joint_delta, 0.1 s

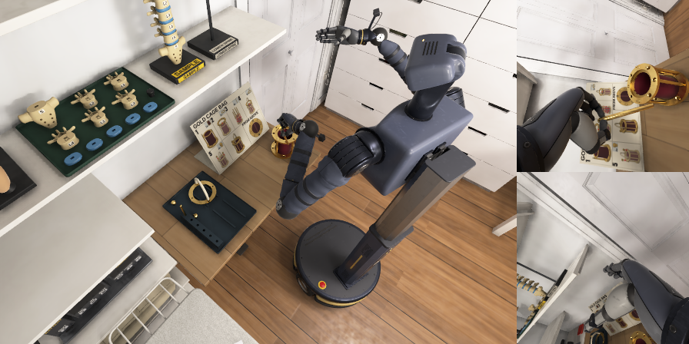R joints 47 43 -25 102 -89 43 -111, 601 -123 1372, 1 100 -4, 100 -1 -9, 96, tips 15 -12 123, 21 106 124, 4 106 125, -13 107 122, -28 104 102. L joints 10 29 -30 137 -4 -84 -5, 472 186 1089, 44 42 -80, -81 58 -14, 0, tips 17 -35 106, 19 -55 108, 7 -45 64, -10 -42 57, -22 -42 52. Torso joints 860. Base. Camera -243 752 2058, 48 -30 -82, -53 -85 0

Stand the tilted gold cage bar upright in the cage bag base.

Rt500500500 L500538488498540579458501t500496498i501504498m500500501r500501501l500500500 B500500500
